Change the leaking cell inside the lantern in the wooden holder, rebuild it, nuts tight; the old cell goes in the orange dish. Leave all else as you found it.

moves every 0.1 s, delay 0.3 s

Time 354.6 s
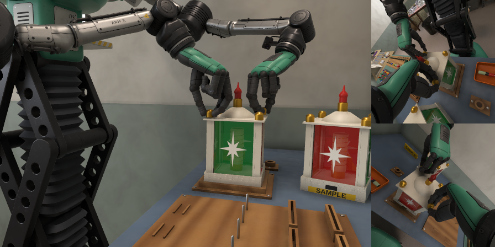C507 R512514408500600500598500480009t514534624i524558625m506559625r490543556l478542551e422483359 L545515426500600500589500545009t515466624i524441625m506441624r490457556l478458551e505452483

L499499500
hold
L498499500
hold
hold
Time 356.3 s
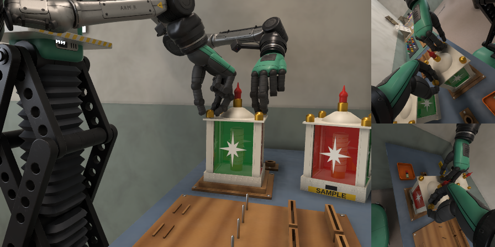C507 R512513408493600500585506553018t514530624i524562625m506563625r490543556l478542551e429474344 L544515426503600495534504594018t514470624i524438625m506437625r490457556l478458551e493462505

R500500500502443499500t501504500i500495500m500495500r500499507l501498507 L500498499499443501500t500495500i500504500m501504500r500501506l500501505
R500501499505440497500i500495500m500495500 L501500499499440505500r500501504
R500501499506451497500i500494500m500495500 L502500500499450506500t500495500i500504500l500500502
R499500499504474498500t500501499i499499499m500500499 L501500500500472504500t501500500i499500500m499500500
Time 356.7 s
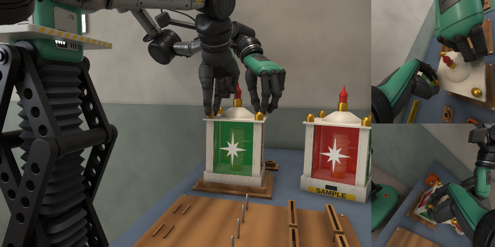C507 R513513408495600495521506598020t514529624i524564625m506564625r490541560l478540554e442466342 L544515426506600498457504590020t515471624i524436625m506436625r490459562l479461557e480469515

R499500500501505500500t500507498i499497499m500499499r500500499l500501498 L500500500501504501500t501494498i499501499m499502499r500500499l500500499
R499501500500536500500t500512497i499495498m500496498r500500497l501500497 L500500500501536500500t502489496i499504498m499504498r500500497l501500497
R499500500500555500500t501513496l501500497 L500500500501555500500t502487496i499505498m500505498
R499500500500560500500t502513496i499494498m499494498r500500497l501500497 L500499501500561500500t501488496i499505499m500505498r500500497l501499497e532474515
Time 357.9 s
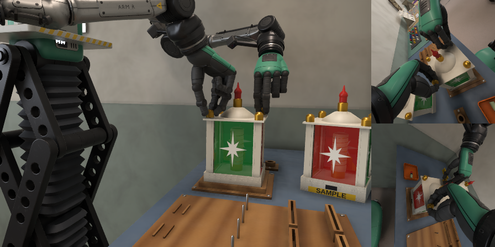C507 R512513408499600499587501549010t514534624i524558625m506559625r490540559l479540553e425475345 L544515426500600501539499592010t516465624i523441625m506440624r490460560l479460554e495462501

Rt502507499i499496499m500497499 L499500500501510500500t500493498i500502499m500502499r500499499
R500499500499502500500t500501500i500499500m500499500r500500501l500500501 Lt500499500i499500500m500501500r500500501l500500501
R500499500500489502500t500499500i500501500m500501500 L499499500499489500500t500501500i499499500m500499500r500501501l500501501
R500499500503466504500t500499500i500501500m500502500 L499499501494465500500t500501500i500498500m500498500
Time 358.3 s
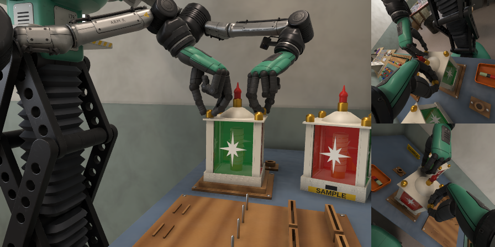C507 R512513408500600501598500482010t514534624i524559625m506559625r490541557l479540552e421483361 L545515426500600499588500547010t515466624i523441625m506440624r490459557l479460552e504454483

R500499500504447505500t500498499i500502499m500502499 L499499502492446500500t500501500i500498500m500497500
R500499500503439503500t500498500i500502500m500502500 L499499502495438499500i500498500m500498500
R501499500502438501500i500502500m500502500 L499498500498437499500
R501499500501440500500 L499499499498439499500t500501499i500498500r500500502l501500502
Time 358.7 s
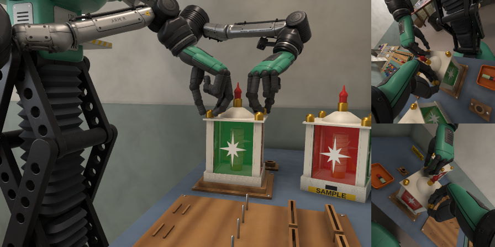C507 R512513408497600501600503500013t514532624i524560626m506561625r490541558l478540553e422482357 L544515425500600497579502562014t515469624i523440625m506439624r490459558l478460553e502457489

R501499499501442500500i500502500m500502500r500500502l500500502 L499499499498442499500t500502500m500499501r500500503l501501502
R500499500501442500500t501499500i500502500e536483504 L499499499498443499500i501498501r500500504l501501503
R500499501502442500500t501502500i500497500m501498500r500499507l501499507 L500498498499442500500t500498501i501501501m501501501r500500506l500500506e468523498
R500500501504440498500t501504500i500495500m501496500 L500499498499440503500t500495500i501504500m501505500l500500505
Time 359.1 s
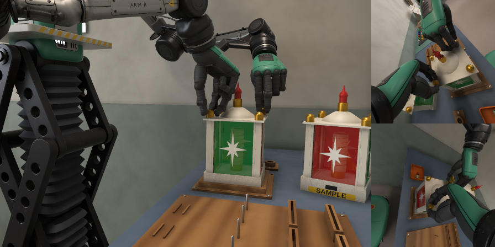C507 R512513408493600498566506575017t514530624i524562625m506563625r490541558l478541553e432472343 L544515426505600496505504600016t515469624i523438625m506437624r490460558l478460553e487466510

R500501499506443497500i500495500m501495500 L502499499499442506500t500495500i500506500
R500500499505462497500t500499500i500496500m500495500 L502499500499460505500t500498499i500501499m500501499
R499500500503488499500t500503499i499498499m500499499l500500499 L501500500500486502500t501494498i499502499m499503498r500500499l500500499
R499500500500521500500t500509497i499496498m499498498r500500498l500500497 L500500501501521500500t502489496i499503498m499505497r500500497l501500497
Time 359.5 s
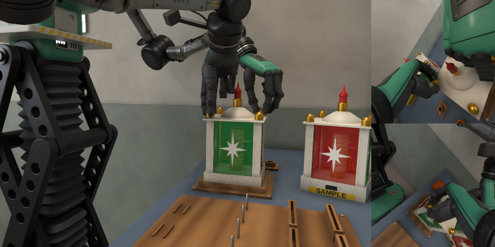C507 R513513408497600495491504600015t515531624i524561626m506562625r491540565l479539559e447465346 L544515425504600500432503573015t515468625i524438626m506438626r491460565l479461559e475474510

R499500500499547501500t501515495i498494497m499497497r500500497 L500500500501547499500t501493498i499502499m500503499
R499500500500560500500t501511497i499495499m500497499l501500497 L500499501500560499500t501495499r499500497l501500497
R499499500500563500500t502511497i499495498m500497499r500500497 L501499500500563500500t499494498i499503499r499500497l500500497e534474507
R499499500500563500500t503512497i499494498m500496499r500500497l500500498 L501499500500563500500t499493498i500504499m500503499
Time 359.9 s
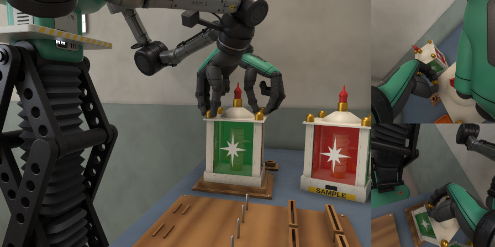C507 R513513408500600500470500595012t515532624i524559625m506560625r490540565l479539559e450464348 L544515425499600500417499556011t515466624i524440625m506439625r491460564l479461558e473477506

R499499501500563500500i499493498m500494498l500500498e460522507 L501499500500564500500t499492497m500504498r500499497l500499498
R499499501500563499500r500500497l500500498 L501499500500564501500t499490497i499505499m500505498r500499497l501499498
R499499501500563499500 L500499499500564501500t499489497i499505499l501499498
R500499501500563499500r499501497l500501498 L500499499500564501500r500499498l500499498
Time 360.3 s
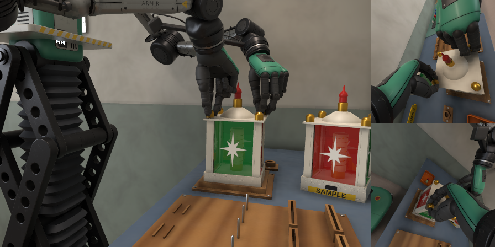C507 R512513408499600499552502586010t514534623i524559625m506560625r491540562l479540556e433471341 L544515426500600502487499599011t516465624i523440625m506439625r490460561l479461555e486467509

R500499500499559500500 L500499499500560501500r500499498
R499499500499540500500 L499499499500539501500t499489496
Rt502509497i499494498m500496498l500500499 L499499499500517500500t499492497i499503499m500503499
Rt501503499i499498499m500499499l501500500 Lt500497499i500501499m500501499r500500501
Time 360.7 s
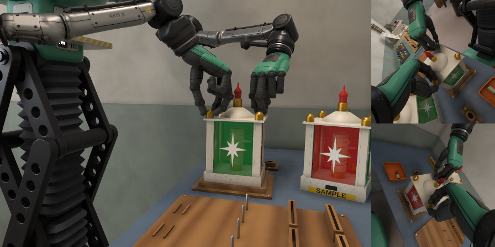C507 R512514408499600500599501515010t514534624i524559626m506560625r491540559l479540553e421481354 L545515426501600501568499573010t516465624i524441625m506440625r490459558l479460552e500459492

R500499500500496500500t500499500i500501500m500501500r500500501l500500501 L499499500500497500500t500501500i500499500m500499500
R500499500502476503500t500499500i500501500m500501500l500500501 L498499500496475500500t500501500i500498500
R501499500504453505500t500498500i500502500m500502500 L499499501492453500500t500501500i500498500m500498500
R501499500503440504500t500498500i500502500m500502500 L499498502493440500500t500501500i500497500m500497500
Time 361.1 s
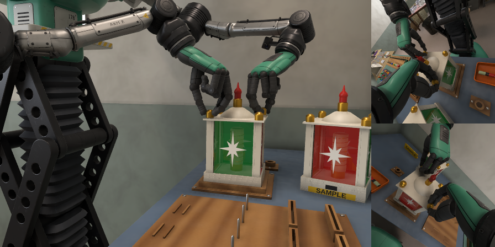C507 R512513408500600500598500480011t515534624i524559626m507560625r490541557l479541552e420484364 L545515426500600500589500545010t516466624i524441625m506439625r490458557l478459552e504454483

R500499500502437502500t500497500i500503500m500503500 L499498501496437500500m500498500
R500498500502438500500t500498500i500503500 L498499500498438500500t500501500l500500501
R500499500502440500500i500503500r500500503l501498503 L498499499499439499500t500502500r500501503l501502502
R501499500501441500500r500500504l501499504e538481499 L499499499499441499500i500499500m500499500r500501504l500501505
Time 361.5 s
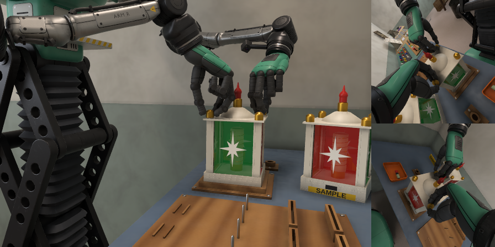C507 R512513408493600501594506533015t514532624i524561626m506562625r490541558l478541553e424480352 L545515426502600494554504584015t515468624i524438625m506437625r490458558l478459552e496462499

R501500500501441500500i499498500r500500507l501499506 L499499498498442499500t499500500m500500501r500501508l500501507e465521503
R500500500503440499500t501504501i499494500m500496501l500500504 L500499498498441502500t500496500i500503500m500504500
R500500500506440497500 L501500499499439506500
R499500500506455497500t500504500i500495499m500495500 L502500500499454506500m500506500
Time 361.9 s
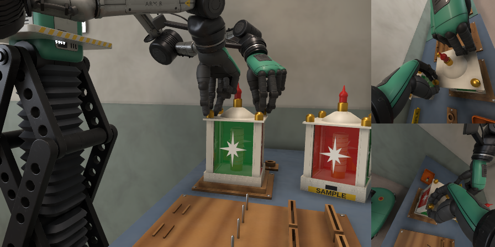C507 R512513408494600496538506592020t514530624i524565626m506564625r490540561l479539555e438470344 L544515426506600498472504596018t515470624i524437625m506436625r490459560l479461554e482469513

Rt500502499i500498499m500499499 L501500500500477503500t500497500i500504500m500501500
R500500500501512499500t500508497i499496498m500497498r500500499l500500499 L500500500501511500500t500497499i499501500m500502499
R500500500500540500500t500513496i499494498m500495497r500500497l501500497 L499500500501541500500t501491497i499502499m500503497r500500497l501500498
R499500500500558500500t500515496i499493498m499494498 L500500501501558500500t501490497i499502499m500504498
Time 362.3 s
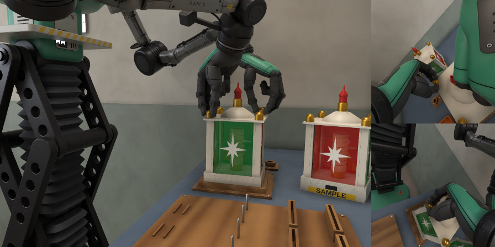C507 R513513408499600499463501593013t516532625i524560626m506560626r490540566l478539559e452464350 L544515425500600499414501550013t515467624i524439625m506439626r490460566l478461560e470478504

R499499500500563500500t501513496r500500497l501501497 L500500501500563500500t501490497i499504499m500505498r500500497l501499497e535474513
R499499500500563500500t502513496r500500497l501501498e454520492 L500500500500563500500t501490497i499505498m499506498r500500497
R499500501500562500500m500494497l500500498 L500500500500563500500t500489497i499506498r500500497l501500498
R500499501500562500500r500500497l500500498 L500500500500563501500r500500497l500500498
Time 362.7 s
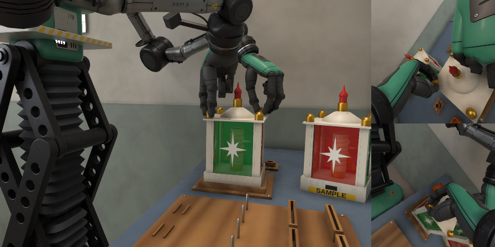C507 R513513408500600499504501600010t515534624i524558625m506560625r490540563l479539557e442468345 L544515426500600501441499581011t516465624i523439625m506439625r490460564l479461558e478473510

R500499501500563500500e468525535 L500500500500563501500r500500497l500500498
R500499500500564500500t503512496i498493498r500501497l500501498 L500500499500563500500l500500498
R500499500499563500500e486521555 L500499499500563500500t501489496r500499497l500499498
R499499500499546500500e497512538 L499499500500546500500
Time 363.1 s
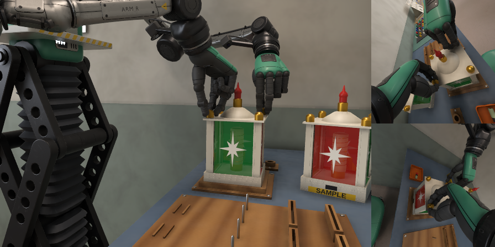C507 R512513408499600499579501561010t514534624i524558625m506560625r490540560l479540554e425476346 L544515426501600501524499597010t516465624i523440625m505440625r490460561l479460555e492464503

R499499500499522499500r500501498l500501498 L499499500500522500500
Rm500495498 L499500500501505500500t500488496i500504499r499499499l500499498
Rt502508498i499495498m500497499
R500499500499500501500r499501499
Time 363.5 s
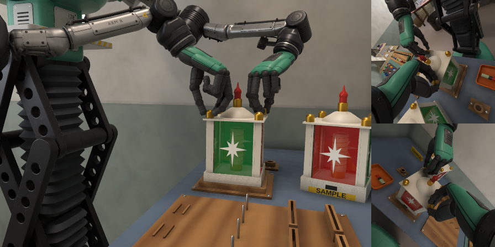C507 R512513408500600501599500485010t515534624i524558625m506559625r490541558l478541552e419485364 L545515426500600499587500550010t516465624i523440625m505441625r490459558l479459553e503454484

Lr500499499
hold
hold
hold
